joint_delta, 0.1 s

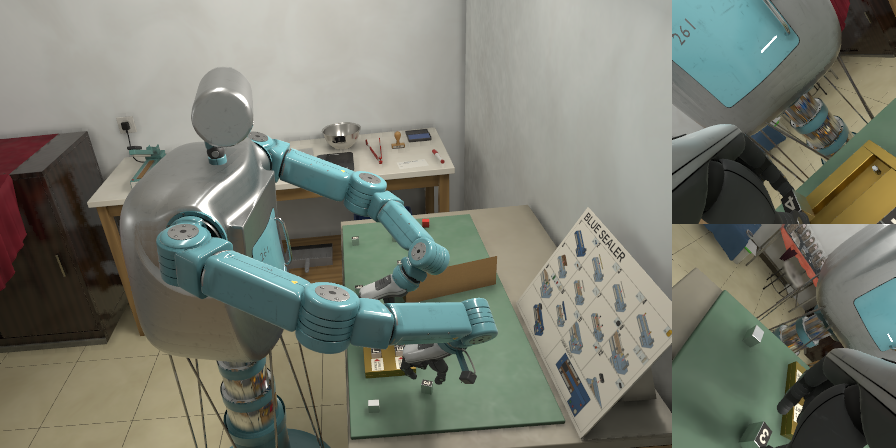R joints 87 28 -105 57 128 -90 -147, 480 -191 58, 7 24 -97, -97 24 -1, 22, tips 15 21 125, 15 73 125, 6 44 74. L joints 75 -2 -86 59 112 -100 -110, 360 -31 70, -14 -2 -99, 98 13 -14, 8, tips 15 -30 124, 15 -61 125, 7 -45 64. Torso joints 354. Base. Camera 498 -1062 912, -17 86 -48, 99 14 -10

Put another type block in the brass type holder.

R500500500500500500500499t500500500i500499500m500500500 L486501498491490513491492t502480494i503519493m500500500 B500500500
